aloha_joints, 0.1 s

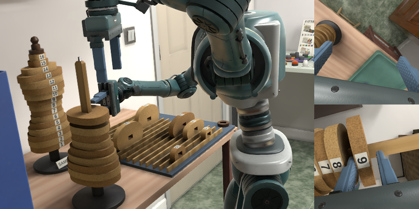R joints 38 29 -51 104 108 -29 33, 458 66 294, 20 98 -1, 1 1 100, 33. L joints -2 120 32 114 -50 100 -143, 316 327 468, 0 0 -100, 0 100 0, 110. Torso joints 489. Base. Camera 64 1143 654, 18 -94 -31, -98 -16 -8
[-0.037, 2.102, 0.555, 1.987, -0.870, 1.753, -2.494, 1.00, 0.666, 0.511, -0.898, 1.823, 1.890, -0.500, 0.582, 0.30, 0.489, 0.000, 0.000, 0.000]

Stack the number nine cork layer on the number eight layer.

[-0.037, 2.102, 0.555, 1.988, -0.870, 1.753, -2.494, 1.00, 0.658, 0.520, -0.889, 1.834, 1.901, -0.512, 0.574, 0.30, 0.489, 0.000, 0.000, 0.000]
